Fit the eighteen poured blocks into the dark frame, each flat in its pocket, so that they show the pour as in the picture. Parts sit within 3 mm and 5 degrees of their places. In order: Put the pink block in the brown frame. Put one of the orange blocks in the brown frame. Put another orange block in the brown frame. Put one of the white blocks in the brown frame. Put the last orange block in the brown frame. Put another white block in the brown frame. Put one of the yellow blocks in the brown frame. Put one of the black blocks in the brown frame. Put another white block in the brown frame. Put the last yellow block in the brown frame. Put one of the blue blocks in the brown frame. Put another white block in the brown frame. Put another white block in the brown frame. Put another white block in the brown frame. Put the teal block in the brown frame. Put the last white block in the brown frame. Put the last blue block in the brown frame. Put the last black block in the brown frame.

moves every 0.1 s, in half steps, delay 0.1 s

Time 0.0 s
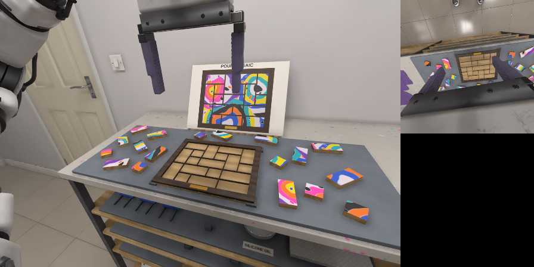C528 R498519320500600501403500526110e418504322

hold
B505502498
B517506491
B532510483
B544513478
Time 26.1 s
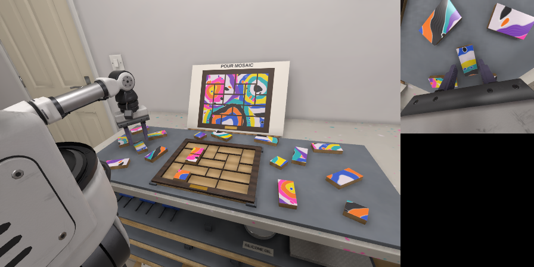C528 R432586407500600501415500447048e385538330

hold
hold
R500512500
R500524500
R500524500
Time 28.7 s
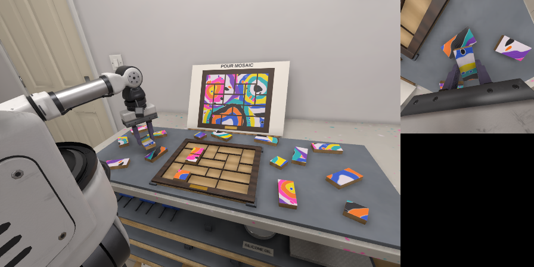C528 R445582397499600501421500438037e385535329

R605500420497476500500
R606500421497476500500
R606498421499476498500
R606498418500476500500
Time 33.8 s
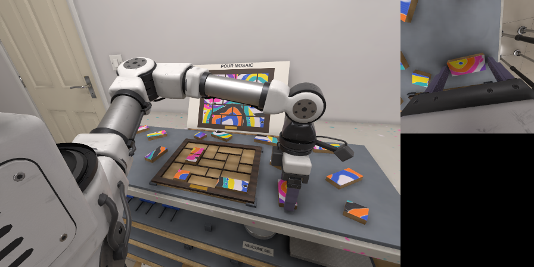C528 R547591336499600500470500405091e462521365

hold
R500500500
hold
hold
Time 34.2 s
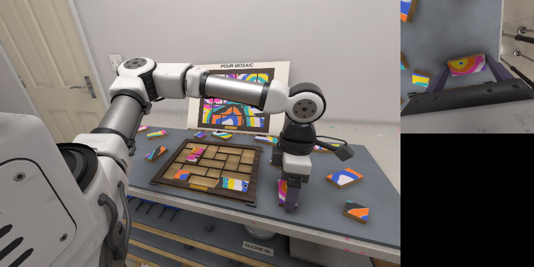C528 R547591336499600500470500405086e462521365

hold
hold
R500500500500500500494
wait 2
R500482500
R497464502500500500490
R479458516
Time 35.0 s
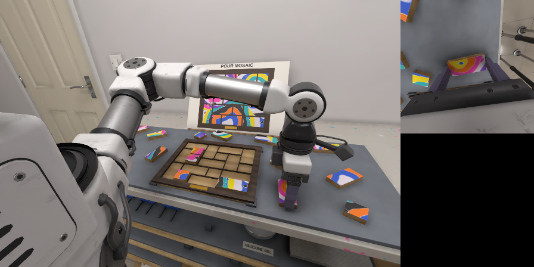C528 R547590336499600500470500405081e462521365

R455464533
R427474552
R404484569500502500500
R393494577
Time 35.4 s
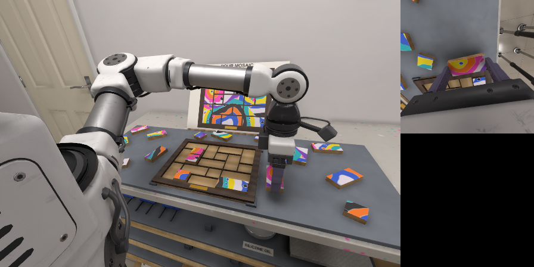C528 R538582343500600500470500405080e450518363

R393498577500502500500
R395500576
R393500577500502500500
R393502577
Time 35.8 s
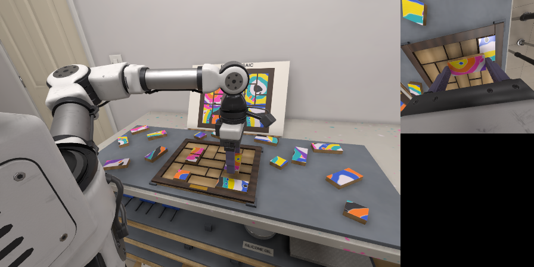C528 R514581360500600500468500405080e424522357

R393502577501502502500
R396504578501504502500
R399508575
R419512558
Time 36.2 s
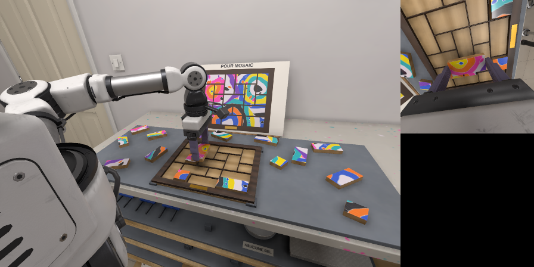C528 R491582377500600500466500406080e405527348

R444514539
R473510520
hold
hold
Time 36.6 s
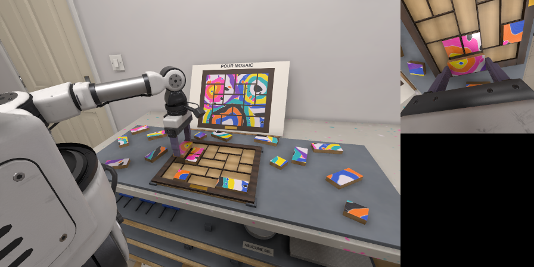C528 R478584386500600500466500406080e398530343

hold
hold
R502508499500502500500
R502518499
